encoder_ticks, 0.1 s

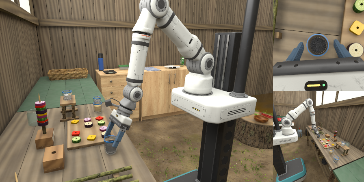R joints -5 45 124 0 -20 0, 585 48 60, 50 5 -87, 9 -100 0, 82. Torso joints 587. Base. Camera 798 739 483, -42 -86 -27, -90 44 0
1989,2566,3461,2046,1824,2049,82,587,0,0,2048

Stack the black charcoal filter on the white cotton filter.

1989,2597,3436,2046,1818,2050,69,587,0,0,2048
